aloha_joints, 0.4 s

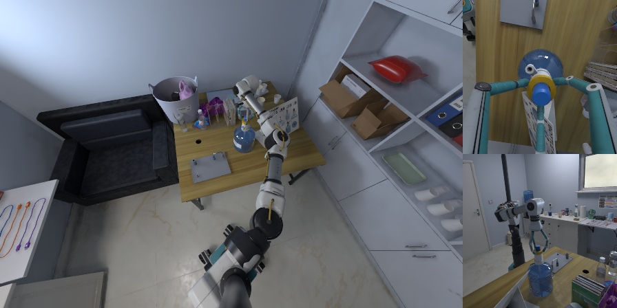R joints 94 62 -74 56 80 -105 38, 567 -683 311, 0 0 -100, 69 -72 0, 53, tips 0 -30 198, 30 19 199, -28 18 199. Torso joints 364. Base. Head -43 57. Camera 56 -63 1125, 39 -36 -85, -68 -73 0
[1.645, 1.090, -1.296, 0.971, 1.401, -1.833, 0.667, 0.30, 0.000, -0.030, 0.198, 0.030, 0.019, 0.199, -0.028, 0.018, 0.199, 0.364, 0.000, 0.000, 0.000, -0.750, 1.001]

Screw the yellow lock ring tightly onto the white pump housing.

[1.629, 1.092, -1.263, 0.984, 1.391, -1.841, 1.657, 0.22, 0.000, -0.014, 0.194, 0.001, 0.001, 0.190, 0.000, 0.002, 0.190, 0.363, 0.000, 0.000, 0.000, -0.750, 1.001]
